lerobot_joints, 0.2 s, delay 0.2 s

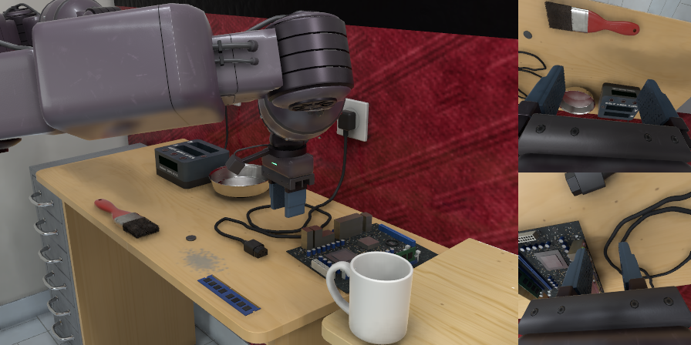R joints 122 64 -100 98 94 -66 65, 740 -180 75, 0 -1 -100, 12 99 -1, 36. L joints 108 73 -60 133 -84 94 -94, 565 149 217, 0 0 -100, 0 100 0, 94. Torso joints 85. Camera 104 -913 488, 58 74 -34, 78 -62 -2
{"right_j1.pos": 122.1, "right_j2.pos": 64.1, "right_j3.pos": -100.3, "right_j4.pos": 97.6, "right_j5.pos": 94.0, "right_j6.pos": -66.3, "right_j7.pos": 65.4, "right_grip.pos": 38, "left_j1.pos": 108.1, "left_j2.pos": 72.6, "left_j3.pos": -59.7, "left_j4.pos": 132.7, "left_j5.pos": -84.3, "left_j6.pos": 94.4, "left_j7.pos": -94.3, "left_grip.pos": 100, "t1.pos": 85.2}

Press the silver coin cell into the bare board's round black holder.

{"right_j1.pos": 124.6, "right_j2.pos": 59.6, "right_j3.pos": -101.0, "right_j4.pos": 109.9, "right_j5.pos": 89.2, "right_j6.pos": -66.2, "right_j7.pos": 84.0, "right_grip.pos": 38, "left_j1.pos": 108.4, "left_j2.pos": 72.7, "left_j3.pos": -59.5, "left_j4.pos": 132.8, "left_j5.pos": -84.1, "left_j6.pos": 94.5, "left_j7.pos": -94.2, "left_grip.pos": 100, "t1.pos": 84.1}
